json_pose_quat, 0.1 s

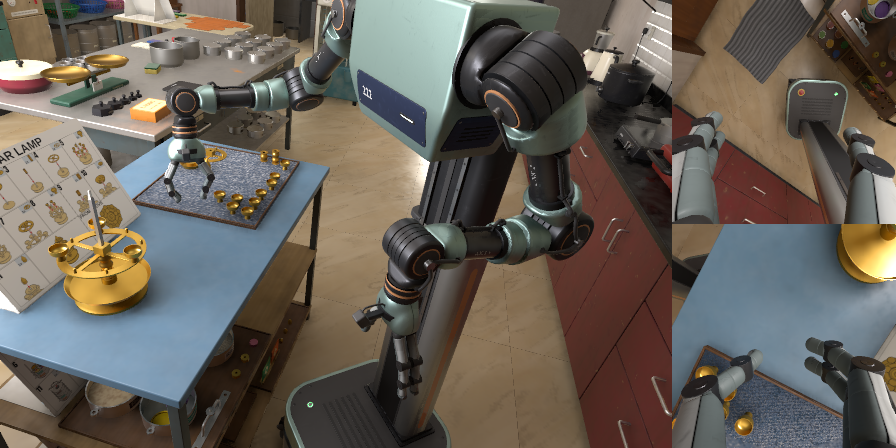R 415 -404 911, 4 26 -96, 99 -13 1, 45, tips 0 -32 146, 12 31 147, -12 30 146. L 203 236 912, 0 0 -100, -1 -100 0, 126, tips 0 75 145, 12 -74 147, -12 -74 147. Base. Camera 571 646 1526, -41 -73 -55, -90 43 10
{"right": {"position": [0.415, -0.404, 0.911], "rotation": [0.087, -0.744, -0.655, -0.103], "gripper": 0.045, "thumb": [0.000, -0.032, 0.146], "index": [0.012, 0.031, 0.147], "middle": [-0.012, 0.030, 0.146]}, "left": {"position": [0.203, 0.236, 0.912], "rotation": [0.001, -1.000, 0.003, -0.002], "gripper": 0.126, "thumb": [0.000, 0.075, 0.145], "index": [0.012, -0.074, 0.147], "middle": [-0.012, -0.074, 0.147]}, "base": [0.000, 0.000, 0.000]}

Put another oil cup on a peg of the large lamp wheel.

{"right": {"position": [0.377, -0.455, 0.899], "rotation": [0.086, -0.709, -0.694, -0.092], "gripper": 0.046, "index": [0.012, 0.032, 0.147]}, "left": {"rotation": [0.001, -1.000, 0.003, -0.003]}}
